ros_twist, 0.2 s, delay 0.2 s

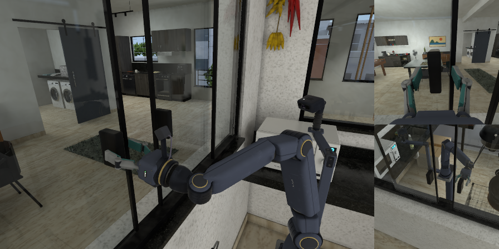R 559 296 1453, 98 0 18, 0 -100 0, 67. Camera 166 632 1691, 48 -81 -34, -87 -50 -2

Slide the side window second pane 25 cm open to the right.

twist: {linear: {x: -0.098, y: -0.022, z: -0.005}, angular: {x: -0.01, y: 0.32, z: 0.00}}
gripper: {position: 0.067}
